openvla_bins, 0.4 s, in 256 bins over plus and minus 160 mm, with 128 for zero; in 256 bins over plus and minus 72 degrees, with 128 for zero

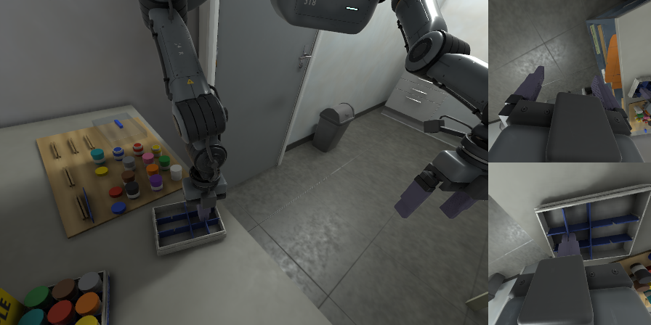R -107 136 595, -14 76 63, -91 14 -38, 1. L 351 89 433, -14 76 63, -99 -5 -16, 94. Base. Camera 527, 14 -76 -63

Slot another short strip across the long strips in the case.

127 130 129 128 128 128 37 128 128 128 128 128 128 255 128 128 128
